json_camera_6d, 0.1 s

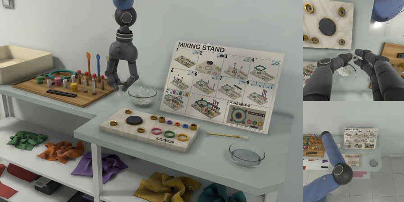R -116 -59 1142, -10 90 42, -91 -25 33, 4, tips 0 -14 176, 15 13 177, -15 12 178. Base. Camera 518, 3 -92 -40
{"arm": {"position": [-0.116, -0.059, 1.142], "rotation": [-0.403, 0.347, -0.847, -0.910, -0.252, 0.330], "gripper": 0.004, "thumb": [0.000, -0.014, 0.176], "index": [0.015, 0.013, 0.177], "middle": [-0.015, 0.012, 0.178]}, "base": [0.000, 0.000, 0.000]}

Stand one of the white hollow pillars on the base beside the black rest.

{"arm": {"position": [-0.088, -0.035, 1.113], "rotation": [-0.404, 0.343, -0.848, -0.910, -0.248, 0.333], "gripper": 0.000, "thumb": [0.000, -0.006, 0.173], "index": [0.015, 0.007, 0.175], "middle": [-0.015, 0.005, 0.175]}, "base": [0.000, 0.000, 0.000]}
